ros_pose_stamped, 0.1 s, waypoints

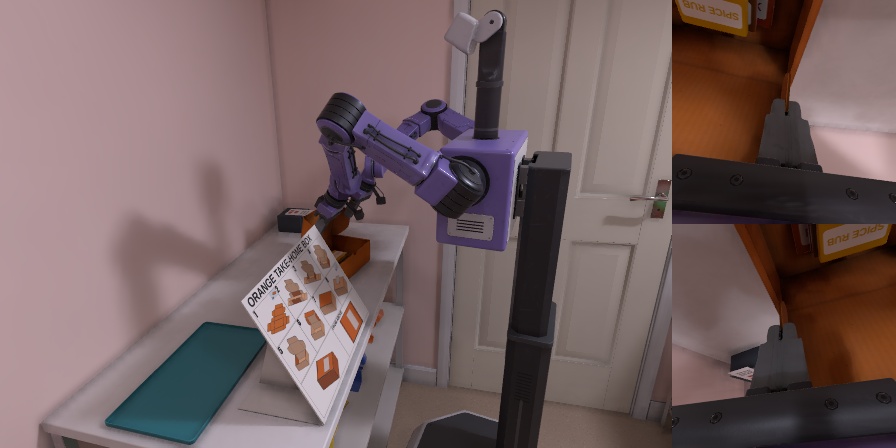R 518 -130 178, 51 -5 -86, 13 99 2, 2. L 528 76 180, 52 -2 -86, 0 100 -3, 2. Base. Camera -133 1180 671, 45 -83 -34, -89 -46 -4
right_pose: {position: {x: 0.5179, y: -0.1300, z: 0.1777}, orientation: {x: 0.067, y: 0.962, z: -0.007, w: 0.264}}
right_gripper: {position: 0.0017}
left_pose: {position: {x: 0.5279, y: 0.0760, z: 0.1805}, orientation: {x: -0.003, y: 0.963, z: -0.012, w: 0.268}}
left_gripper: {position: 0.0019}
base: {forward: 0.0000, left: 0.0000, turn_left: 0.000}

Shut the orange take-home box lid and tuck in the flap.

right_pose: {position: {x: 0.5044, y: -0.1257, z: 0.1577}, orientation: {x: 0.079, y: 0.939, z: -0.010, w: 0.335}}
right_gripper: {position: 0.0000}
left_pose: {position: {x: 0.5144, y: 0.0803, z: 0.1605}, orientation: {x: -0.023, y: 0.939, z: -0.007, w: 0.343}}
left_gripper: {position: 0.0000}
base: {forward: -0.0001, left: 0.0000, turn_left: 0.000}
